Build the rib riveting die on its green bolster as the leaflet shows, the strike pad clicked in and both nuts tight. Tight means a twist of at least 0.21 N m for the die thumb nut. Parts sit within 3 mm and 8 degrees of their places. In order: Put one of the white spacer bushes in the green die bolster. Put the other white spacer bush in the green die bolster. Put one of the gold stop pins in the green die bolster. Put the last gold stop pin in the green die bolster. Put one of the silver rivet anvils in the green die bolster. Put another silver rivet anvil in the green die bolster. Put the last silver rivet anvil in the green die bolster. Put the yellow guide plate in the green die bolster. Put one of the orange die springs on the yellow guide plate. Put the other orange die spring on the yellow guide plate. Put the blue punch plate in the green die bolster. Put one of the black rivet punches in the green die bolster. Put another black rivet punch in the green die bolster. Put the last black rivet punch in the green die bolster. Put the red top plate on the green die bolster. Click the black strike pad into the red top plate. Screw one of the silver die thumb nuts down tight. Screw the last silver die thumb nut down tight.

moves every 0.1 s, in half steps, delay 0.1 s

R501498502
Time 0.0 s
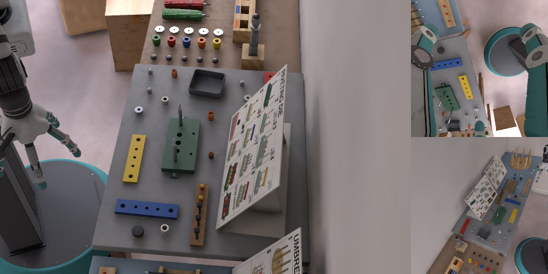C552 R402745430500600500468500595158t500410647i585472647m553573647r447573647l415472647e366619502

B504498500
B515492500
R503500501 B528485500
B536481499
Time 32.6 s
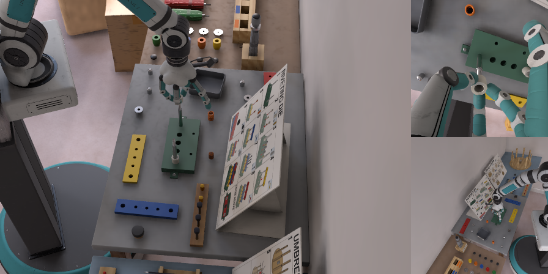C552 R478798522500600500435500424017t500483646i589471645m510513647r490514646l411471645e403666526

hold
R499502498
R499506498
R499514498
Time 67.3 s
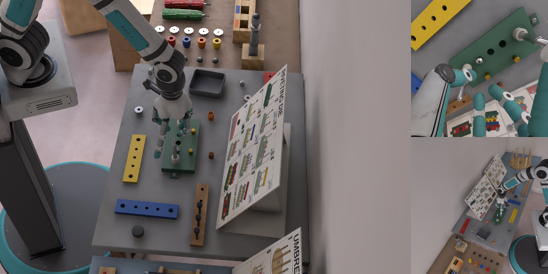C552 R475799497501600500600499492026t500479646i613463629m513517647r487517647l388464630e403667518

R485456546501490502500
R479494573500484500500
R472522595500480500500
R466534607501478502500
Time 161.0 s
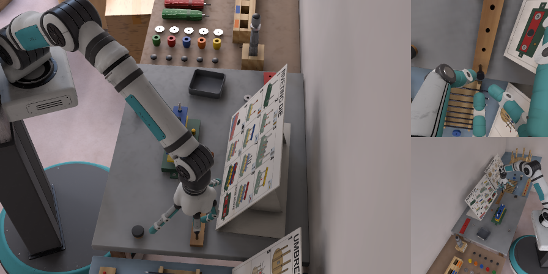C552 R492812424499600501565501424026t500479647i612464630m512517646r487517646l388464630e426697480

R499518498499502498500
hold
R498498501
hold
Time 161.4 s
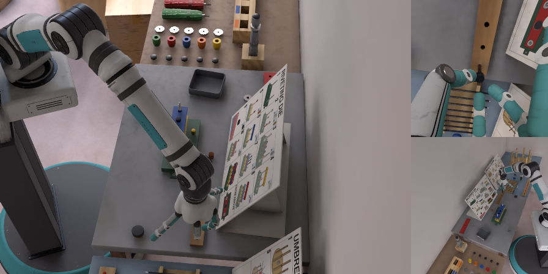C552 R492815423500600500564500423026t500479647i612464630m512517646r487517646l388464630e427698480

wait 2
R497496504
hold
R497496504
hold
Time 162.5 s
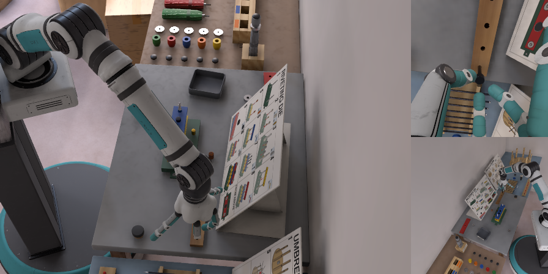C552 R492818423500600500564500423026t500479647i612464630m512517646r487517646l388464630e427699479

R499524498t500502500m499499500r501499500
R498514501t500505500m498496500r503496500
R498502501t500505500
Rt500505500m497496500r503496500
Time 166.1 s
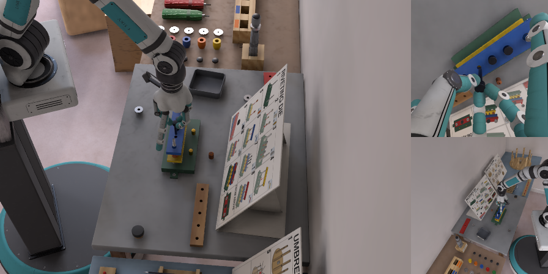C552 R475798497500600499600500491011t500488646i597469642m508512646r492511646l404469642e403667518

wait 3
R499500498
hold
R499498498
R499498498
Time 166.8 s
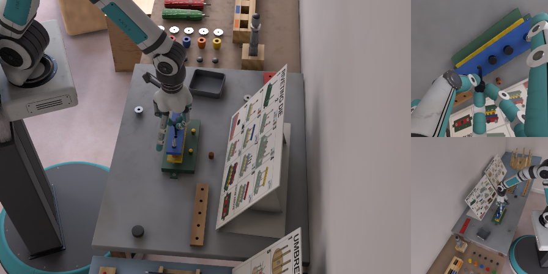C552 R476798497500600500600500491011t500488646i597469642m508512646r492511646l404469642e403667518

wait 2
R497502499
R495504498
R495506498
R497510499
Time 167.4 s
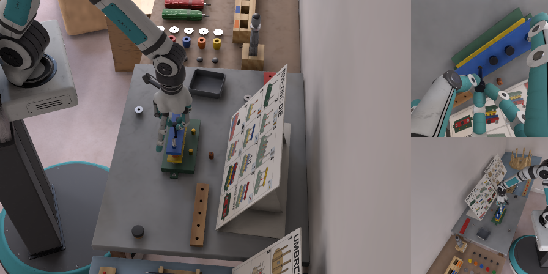C552 R475799496500600500600500491011t500488646i597469642m508512646r492511646l404469642e404667518

R497522499
R498532501
R500538500
R499540498
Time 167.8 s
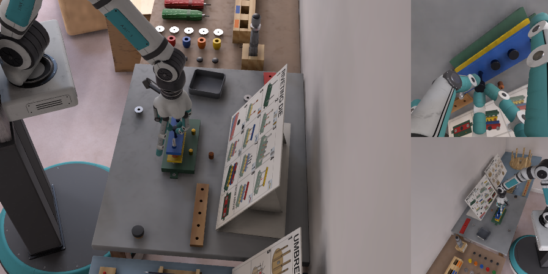C552 R475806497500600500600500491011t500488646i597469642m508512646r492511646l404469642e408669516

R497534499
R497522499
R498508501
hold
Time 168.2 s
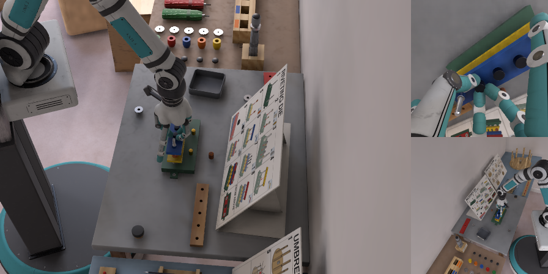C552 R475811496500600500600500491011t500488646i597469642m508512646r492511646l404469642e412671515

hold
hold
Rt500508495i499500500m496494496r504492495
Rt500503499m499498499r502497499
Rt500499500i501500500m500501500r500501500
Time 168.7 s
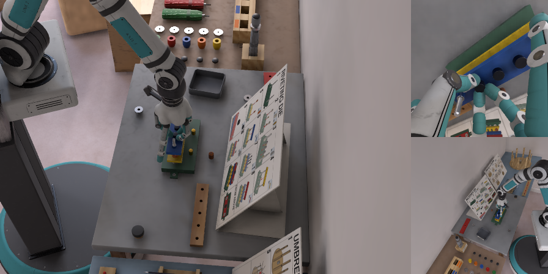C552 R475811497500600500600500491012t500487647i596469642m509512646r491511646l404469642e412671515

Rm500501500r500501500
Rm500501500
Rt500500499m501501499r499501499
Rt500497499m502502499r498503499
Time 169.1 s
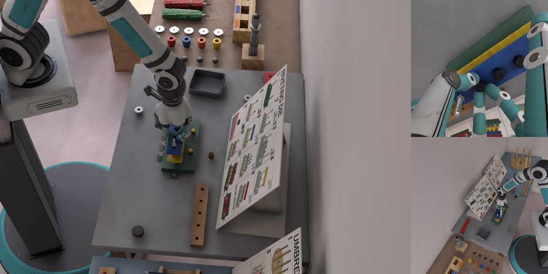C552 R475811497500600500600500491015t500486647i597469642m509513646r491513647l404469642e412671515

Rt500492500i504499497m504505500r496506500l495498496
Ri507498495r497504501l491497493
Rt500496501i513496490m502503501l490497493
Rt500499500i512496490m500500501l489496491
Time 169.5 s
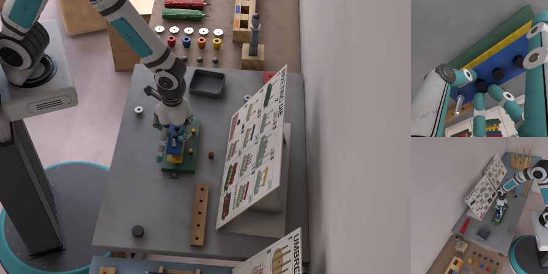C552 R475811497500600500600500491027t500478647i602467638m513518646r487517647l396466637e412671515

Ri507497494l492497493
R497496499i504498497
R497480499i504498497
R499460498i504499496
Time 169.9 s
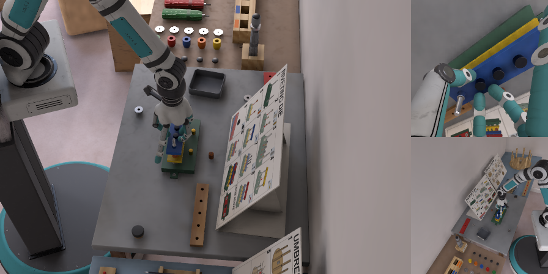C552 R475809496500600500600500491027t500478646i609464633m512517647r487518647l392465633e410670516

R498440501i504499497
R501430506t500498500i503499497m501502500r499501500
R513446527t500495500i503499497m503505500r497504500l494498494
R529470548501498502500t500492500m505507500r495507500
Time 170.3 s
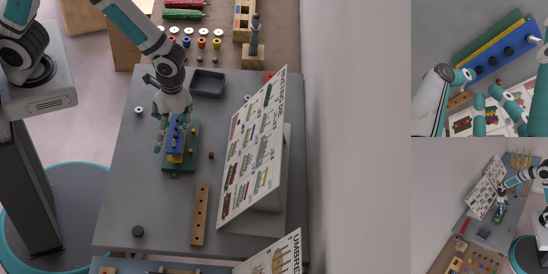C552 R476797499501600499600499491030t500476646i613463629m513519647r486519647l392464633e403666519

R545486571t500490500m506509500r494509500l496499496
R555492591t500489500m507509500r493509500l496499496
R559494600502498499500t500491500m506508500r494508500
R560494602
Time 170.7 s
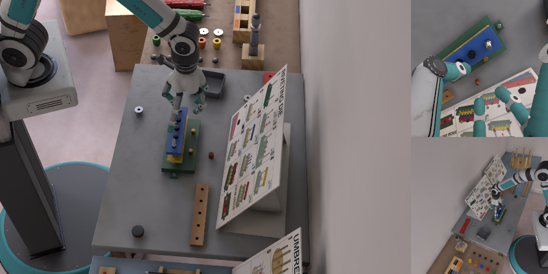C552 R488795517499600500600500493055t500464646i613463629m521529647r479529647l391464632e409668524

R559494600502498499500
R559494600
R561492599502496499500
R565492597
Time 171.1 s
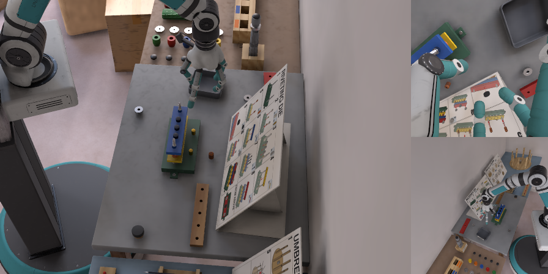C552 R501794539499600500600501494061t500461646i613463629m523531647r477531647l390464632e418673531

R571492592
R579494586502498499500
R589494574
R598494561501498497500
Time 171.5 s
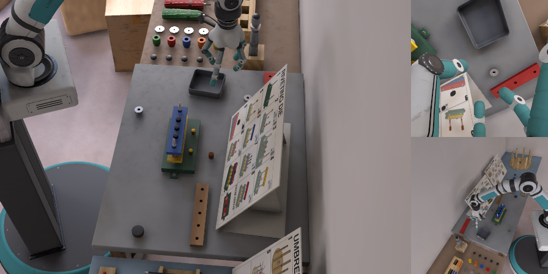C552 R518792558499600500600501496061t500461646i613463629m523531647r477531647l390464632e430683539

R603494540501498497500
R603494522
R594502509502498499500
R582512503
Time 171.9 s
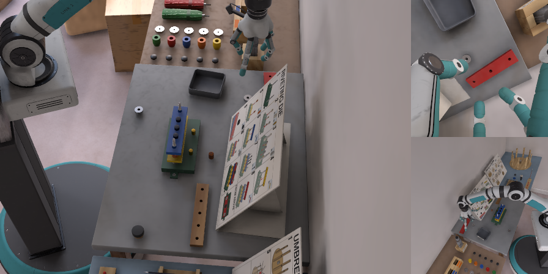C552 R540792565499600500600501497061t500461646i613463629m523531647r477531647l390464632e445701543

R573522499501498497500
R560538499
R547556499499498498500
R529568499
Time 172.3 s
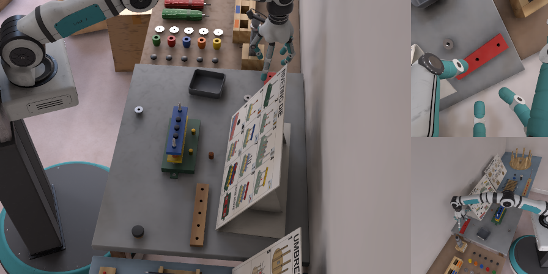C552 R554800565499600500600501498061t500461646i613463629m523531647r477531647l390464632e455723544

R515574499
R504576498
R499578498
R496572496
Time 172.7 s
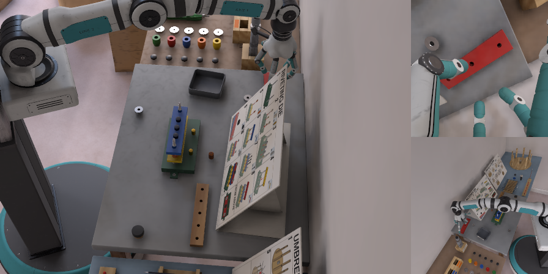C552 R556817565499600500600501499061t500461646i613463629m523531647r477531647l390464632e458735545

R493564490
R486542480
R482522473
R487504482
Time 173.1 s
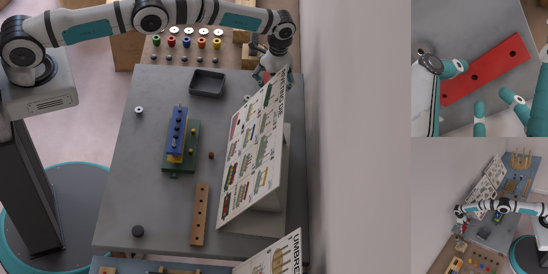C552 R554828561500600500600500499061t500461646i613463629m523531647r477531647l390464632e458734543

R492500493
hold
hold
R503510501
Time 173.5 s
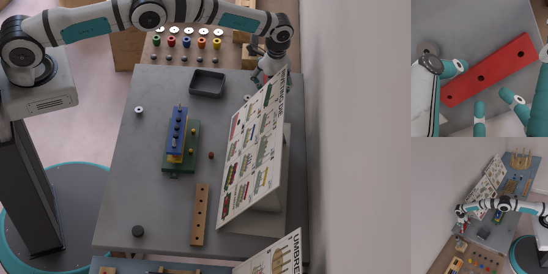C552 R553828561500600500600500499061t500461646i613463629m523531647r477531647l390464632e458733543

R505522502
R503528501
R500524500
hold
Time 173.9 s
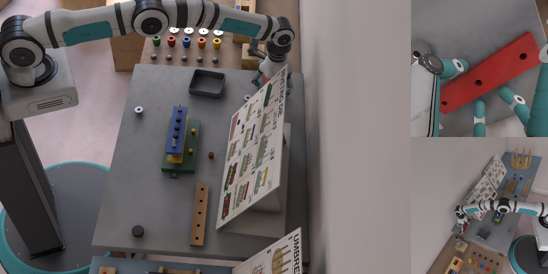C552 R554833561500600500600500499061t500461646i613463629m523531647r477531647l390464632e458739543

R497502499
hold
R497500499t500501500m499499500r501499500l497499497
Rt500505500m497496500r503496500
hold
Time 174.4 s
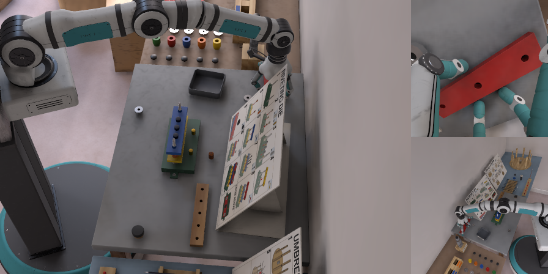C552 R554834561500600500600500499058t500463646i613463629m522530646r478530647l390464632e458740543

Rt500505500m497496500r503496500
Rt500505500m497496500r503496500
Rt500500501m497496500r503496500
Rt500499500m497496500r503496500
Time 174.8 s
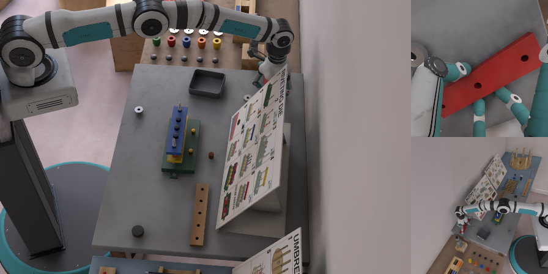C552 R554834561500600500600500499048t500467647i613463629m518526647r481526647l390464632e458740543

Rm500499500r503496500
Rt500506498i499500501m498497499r502497499
Rt500515495i496501504m494491496r506492496l500500499
Rt500522491i494502505m489486492r510486492l503501502
Rt500522489i494502505m489484491r511484491l505502504
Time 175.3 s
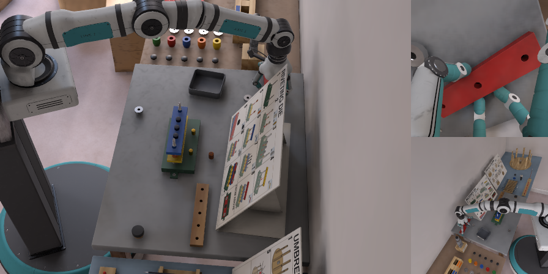C552 R554834561500600500600500499044t500469646i611464631m517524646r483524646l392465633e458740543

Rt500522489i494502505m490483491l504502504
Ri494502505m493483492r508483492l503501502
Rt500521490i494502505
Ri494502504r507483492l502500501
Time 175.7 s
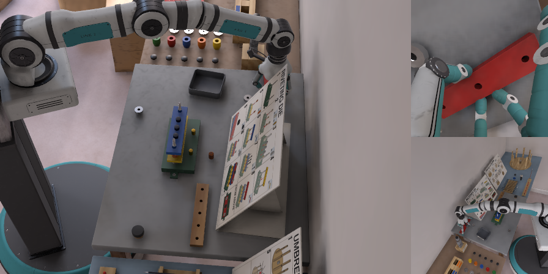C552 R554834561500600500600500499041t500470646i604466637m514524646r486524646l399467639e459740543

Rm494483492r506483492l504501503
Rl505502503
R497486499i496502502m494482492l503501502
R496472500i495502503r506482492l500501500
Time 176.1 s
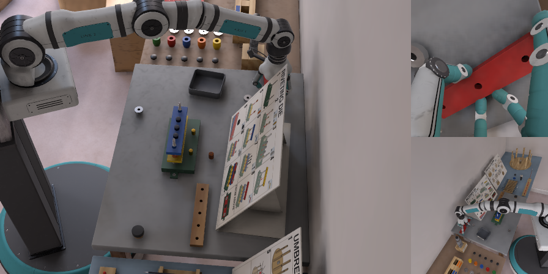C552 R554834561500600500600500499041t500470646i598468641m514524646r486524646l404469642e458739543

R487458500i495502503m495482492r505482492l501500500
R471450501t500522489i495501503r505483492
R450452503500502500500
R433462505i497501501l504501502
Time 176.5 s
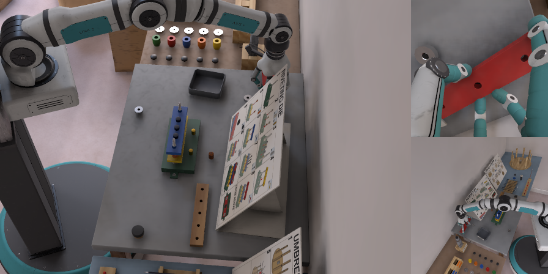C552 R550827562500600500600500499041t500469647i594469643m514523646r485523646l404469642e455724544

R418468506
R406466505500502500500
R398460493i496502502m496482492r504483492l504502502
R394456477501502502500
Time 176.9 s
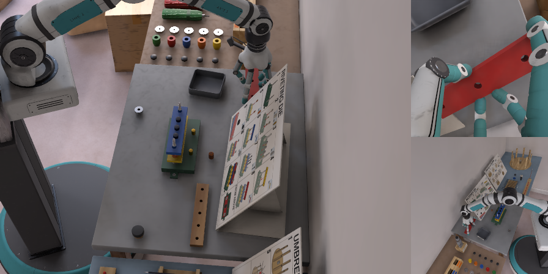C552 R532821563501600500600499497041t500469647i593469643m514523646r485523646l405469642e445701544

R399454459501502502500
R409454443501502502500t500523488m497482492r504482492l505502503
R418452430
R426452419499502503500
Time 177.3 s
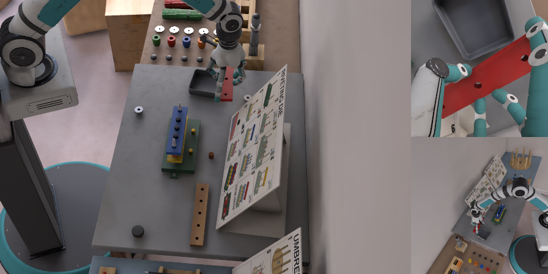C552 R511812553501600500600499496041t500469647i592469644m515523646r485523646l405469642e431683537

R432454413499504503500
R438456408m498481492r503482492l504502502
R440454407
R442454406498502501500
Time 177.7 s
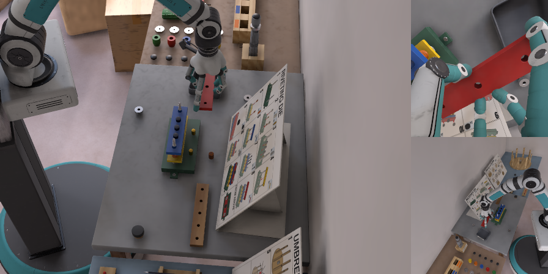C552 R497804535501600500600499494041t500469647i592469644m515523646r485523646l405469643e417673529

R442456406
R443456408501502502500m499481492r502483493l505502502
R447462417501502502500
R455470429
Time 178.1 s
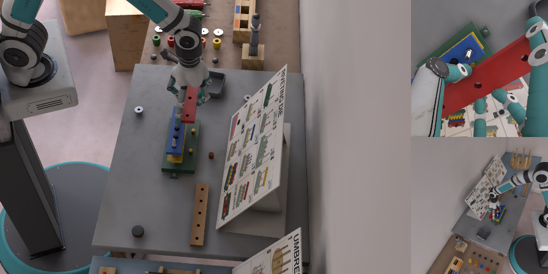C552 R484795516501600501600499493041t500469647i592469644m515523646r485523646l406469642e404667523

R466490446498502501500
R477510462
R487522478
R494524487r501483493
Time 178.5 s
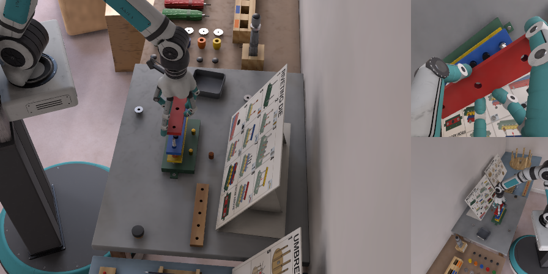C552 R477796505501600500600499492041t500469647i591469644m515523646r485523646l406469642e402666521

R496516496
R497504499m500481493
hold
hold
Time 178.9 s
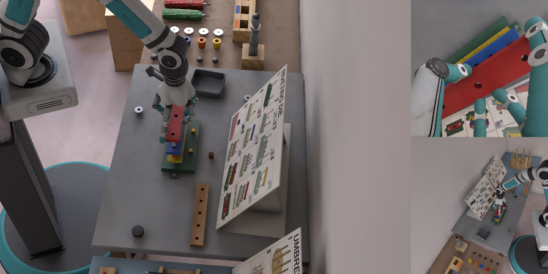C552 R477799505500600500600500492041t500469647i591469644m515523646r485523646l406469642e404667520

R500496500r500483493
R499500498500498500500
R497502499
R497502499
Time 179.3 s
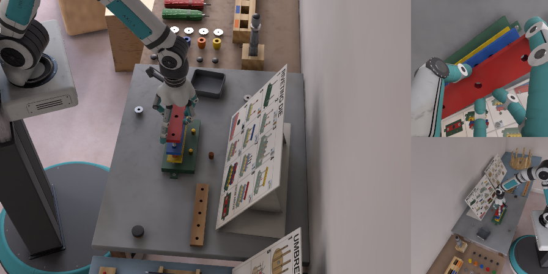C552 R477800504500600500600500492041t500469647i591469644m515523646r485523646l406469642e405667520

R498504501
R500506500m501481493r499483494
R497504499
R497498499
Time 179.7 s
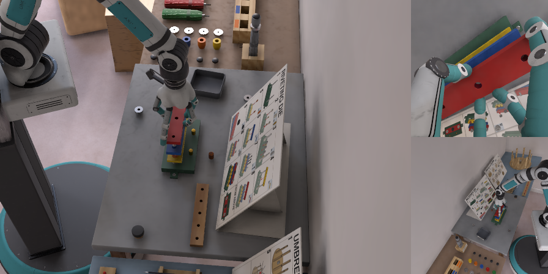C552 R477803504500600500600500492041t500469647i591469644m516523646r484523646l406469642e406668520

hold
hold
R497506499
R497520499
R497524499
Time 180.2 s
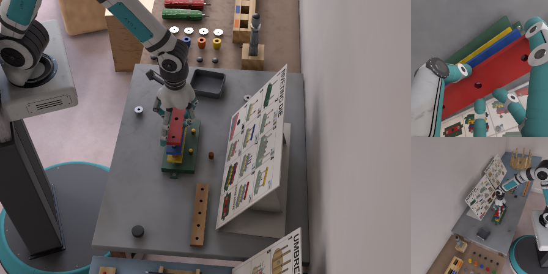C552 R477804504500600500600500492041t500469646i591469644m516523646r484523646l406469642e408669519

R498516501
R498506501t500524488m502480493r498482494
R497498499500500500500
hold
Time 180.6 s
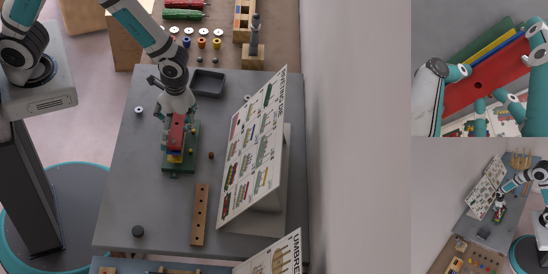C552 R477808505500600500600500493042t500469647i591469644m516523646r484523646l406469642e410670519

hold
R500498500t500518492i498502501m498487495r502489496l503501502
Rt500506498i499501500m500495499r499495499l501500501
Rt500499500i501500500m501500500r499500500l500501500
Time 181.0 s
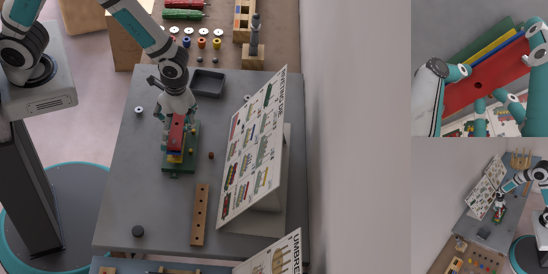C552 R477809504500600500600500493042t500469647i591469644m515524646r484523646l406469642e411670519

Ri501500500m501500500r499500500l500501500
Rm502500500r499500500
Rt500500499m501500500r499501500l501500500
Rt500498499i499501500m503502499r498502499
R497498499t500495499i505500497m505506499r495506499l496499497
Rt500495500i512498493m506505500r496505500l489497493
